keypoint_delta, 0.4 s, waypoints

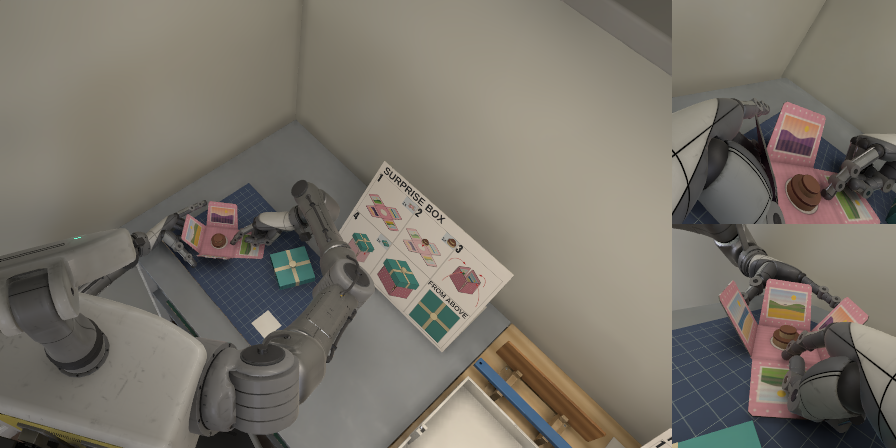R -71 1393 727, -30 88 -37, -92 -16 37, 0, tips 27 86 102, 31 119 131, 5 43 71, -11 40 63. L -221 1356 738, 91 41 -8, -8 0 -100, 104, tips 7 27 126, 28 -149 111, 7 -47 81, -11 -44 71. Base. Camera 1393, 9 86 51, 99 -10 0

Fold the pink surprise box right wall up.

R499502500503500499503500499t500500501i498497501m500500499r500500500 L521504498504493502502492502t499500500i500501500m500500500r500501500
